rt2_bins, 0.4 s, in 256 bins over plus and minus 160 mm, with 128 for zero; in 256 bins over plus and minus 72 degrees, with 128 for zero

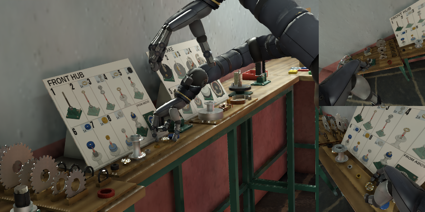R 585 -163 874, 1 37 -93, 100 -1 0, 27, tips 15 18 124, 15 75 126, 6 44 74, -10 40 66, -22 40 60. L 465 353 1190, 0 0 -100, -100 0 0, 96, tips 15 12 123, 21 -106 124, 4 -106 125, -13 -107 122, -28 -104 102. Base. Camera 362 1483 1353, 14 -97 -22, -99 -13 -7

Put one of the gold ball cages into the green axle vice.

0 127 129 129 128 128 128 208 128 133 128 128 122 128 128 128 128 128 128 128 128 128 128 128 128 128 128 128 128 0 128 128 128 128 128 128 128 128 128 128 128 128 128 128 128 128 128 128
